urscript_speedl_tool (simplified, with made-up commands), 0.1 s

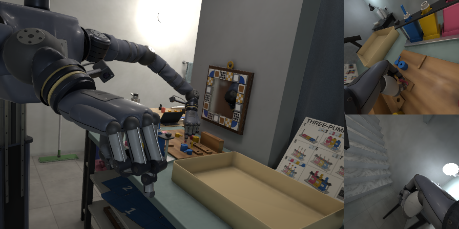R -11 161 302, 38 90 -19, 80 -43 -43, 0, tips 21 44 80, 18 47 124, 6 44 75, -10 40 66, -22 39 60. L 120 406 1307, 0 100 0, -5 0 100, 0, tips 15 -38 124, 16 -56 125, 7 -44 70, -10 -40 62, -21 -40 56. Base. Camera 456, 3 22 97, 99 -12 0

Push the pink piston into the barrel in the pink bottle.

right: speedl(in_tool([0.000, 0.000, 0.000, 0.00, 0.00, 0.00]), a=5)
right: rq_move(255)
right: set_thumb([0.000, 0.000, 0.000])
right: set_index([0.000, 0.000, 0.000])
right: set_middle([0.000, 0.000, 0.000])
right: set_ring([0.000, 0.000, 0.000])
right: set_little([0.000, 0.000, 0.000])
left: speedl(in_tool([0.148, -0.050, -0.113, 0.03, 0.02, 0.20]), a=5)
left: rq_move(255)
left: set_thumb([0.000, 0.000, 0.000])
left: set_index([0.000, 0.000, 0.000])
left: set_middle([0.000, -0.001, -0.014])
left: set_ring([0.000, 0.000, -0.013])
left: set_little([0.000, 0.000, 0.000])
set_base([0.000, 0.000, 0.00])
